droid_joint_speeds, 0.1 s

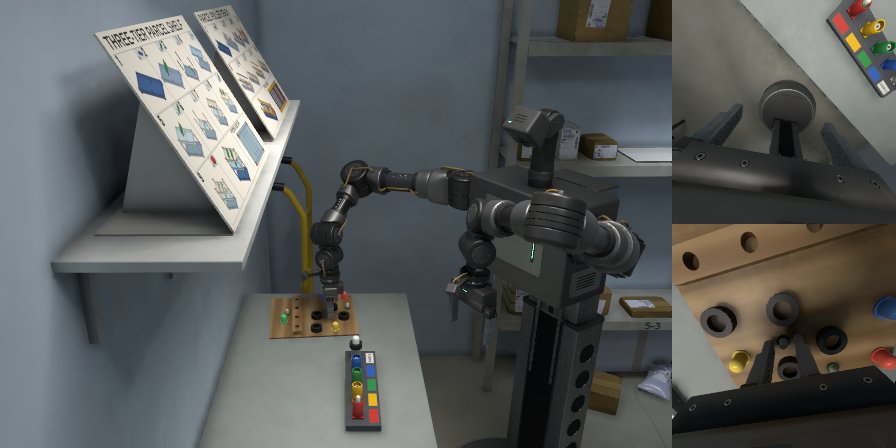R joints 86 67 -120 100 -56 -7 -32, 409 -502 27, 0 0 -100, -45 -89 0, 28. L joints 119 17 -103 134 -68 16 -153, 369 117 286, 0 0 -100, 0 -100 0, 110. Torso joints 748. Base. Camera 1267 1041 1060, -46 -80 -37, -87 50 -1

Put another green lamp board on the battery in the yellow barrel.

[-0.01, 0.00, 0.00, -0.01, 0.01, 0.00, -0.01, 0.92, 0.00, 0.00, 0.00, 0.00, 0.00, 0.00, 0.00, 0.00, 0.000, 0.000, 0.000, 0.00]
